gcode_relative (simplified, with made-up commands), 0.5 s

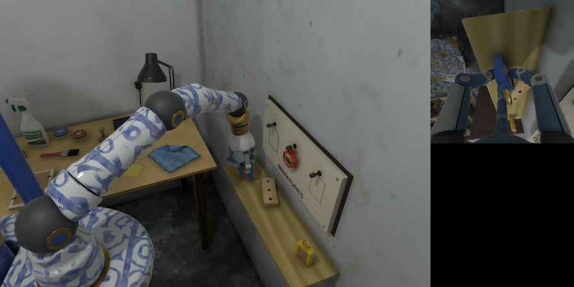R 509 418 57, 11 -15 -98, 93 -32 15, 20, tips 0 -18 146, 17 10 146, -15 8 146. Base. Camera 395 -403 820, 1 79 -62, 100 -5 -4

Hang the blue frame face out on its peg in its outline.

G91 G1 X-1.4 Y-4.0 Z1.5 A0.3 B0.6 C35.1 S4.9
M100 (thumb) 0.0 2.5 -1.7
M100 (index) -3.6 -2.1 -1.9
M100 (middle) 3.9 -0.7 -1.8
